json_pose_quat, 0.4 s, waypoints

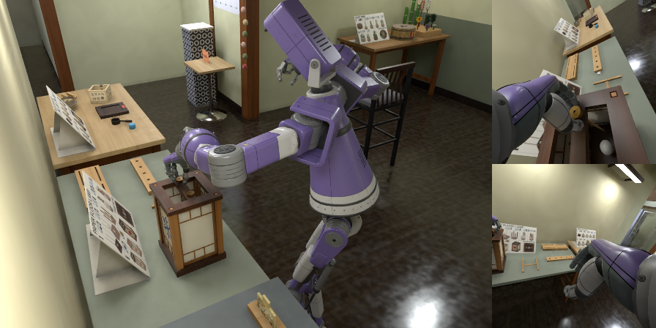R 288 -402 490, 17 38 -91, 95 19 26, 38, tips 15 20 124, 23 73 126, 6 73 125, -10 40 66. L 454 262 313, -1 0 -100, -98 22 1, 31, tips 15 -24 125, 24 -69 126, 6 -70 126, -10 -42 60. Base. Camera -284 1276 1095, 36 -78 -51, -91 -41 -2
{"right": {"position": [0.288, -0.402, 0.490], "rotation": [0.052, -0.599, -0.771, -0.209], "gripper": 0.038, "thumb": [0.015, 0.020, 0.124], "index": [0.023, 0.073, 0.126], "middle": [0.006, 0.073, 0.125], "ring": [-0.010, 0.040, 0.066]}, "left": {"position": [0.454, 0.262, 0.313], "rotation": [0.003, 0.624, -0.781, -0.004], "gripper": 0.031, "thumb": [0.015, -0.024, 0.125], "index": [0.024, -0.069, 0.126], "middle": [0.006, -0.070, 0.126], "ring": [-0.010, -0.042, 0.060]}, "base": [0.000, 0.000, 0.000]}

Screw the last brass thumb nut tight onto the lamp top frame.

{"right": {"thumb": [0.014, 0.020, 0.125]}, "left": {"position": [0.455, 0.262, 0.313], "rotation": [-0.001, 0.886, -0.463, -0.002], "thumb": [0.015, -0.023, 0.125], "ring": [-0.010, -0.040, 0.066]}, "base": [0.000, 0.000, 0.001]}
